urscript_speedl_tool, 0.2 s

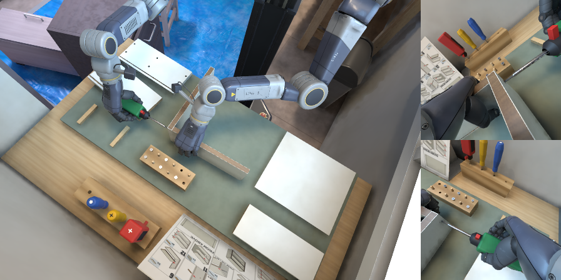R -197 724 373, 43 89 15, -46 36 -81, 36, tips 15 19 125, 22 70 126, 4 71 125, -13 71 122, -28 69 109. L -29 775 270, 0 100 -1, 53 0 85, 9, tips 16 -27 124, 21 -52 125, 7 -52 126, -12 -52 122, -28 -51 109. Base. Camera 840, 7 93 35, 100 -7 0

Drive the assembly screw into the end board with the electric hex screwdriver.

speedl(in_tool([-0.012, 0.005, -0.011, -0.27, -0.02, -0.08]), a=5) # right
rq_move(199) # right
set_thumb([0.000, 0.000, 0.000]) # right
set_index([0.000, 0.000, 0.000]) # right
set_middle([0.000, 0.000, 0.000]) # right
set_ring([0.000, 0.000, 0.000]) # right
set_little([0.000, 0.000, 0.000]) # right
speedl(in_tool([-0.004, -0.002, -0.015, 0.00, 0.00, 0.00]), a=5) # left
rq_move(255) # left
set_thumb([0.000, 0.000, 0.000]) # left
set_index([0.000, 0.000, 0.000]) # left
set_middle([0.000, 0.000, 0.000]) # left
set_ring([0.000, 0.000, 0.000]) # left
set_little([0.000, 0.000, 0.000]) # left
set_base([0.000, 0.000, 0.00])
